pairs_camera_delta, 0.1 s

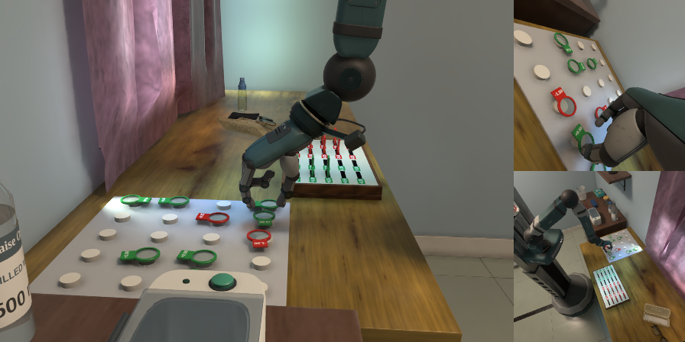R 15 48 783, -5 85 52, -99 3 -15, 20, tips 15 23 124, 15 71 125, 7 43 74. Base. Camera 354, 0 -94 -33

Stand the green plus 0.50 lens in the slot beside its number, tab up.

position x=+0 y=+19 z=+6 rotation rx=+0.0 ry=+0.1 rz=+0.0 thumb thumb_x=+0 thumb_y=+0 thumb_z=+0 index index_x=+0 index_y=+0 index_z=+0 middle middle_x=+0 middle_y=+0 middle_z=-1
